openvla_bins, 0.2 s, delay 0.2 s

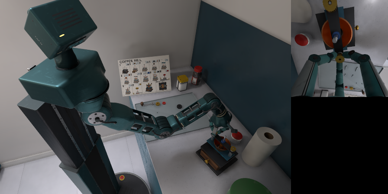R 386 192 955, 4 73 68, -99 -5 12, 19, tips 0 -16 152, 16 9 152, -16 9 152. Base. Camera 991, -4 -73 -68

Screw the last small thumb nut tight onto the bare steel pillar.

128 128 128 129 150 148 7 128 128 128 128 128 128 128 128 128 128 128 128
